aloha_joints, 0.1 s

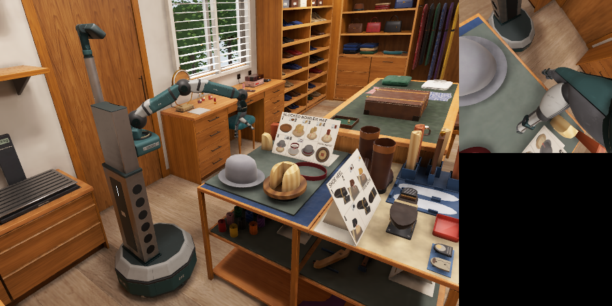R joints 37 55 54 70 -136, 568 -425 1003, 10 -59 -80, -13 79 -60, 96, tips 13 -6 124, 25 136 105, 4 143 112. Torso joints 674. Base. Camera -823 -1582 1698, 66 62 -42, 67 -74 -6
[0.645, 0.960, 0.951, 1.229, -2.379, 1.00, 0.013, -0.006, 0.124, 0.025, 0.136, 0.105, 0.004, 0.143, 0.112, 0.674, 0.000, 0.000, 0.000]

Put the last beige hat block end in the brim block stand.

[0.646, 0.958, 0.953, 1.228, -2.380, 1.00, 0.013, -0.006, 0.124, 0.026, 0.138, 0.104, 0.004, 0.143, 0.112, 0.674, 0.061, 0.000, 0.007]
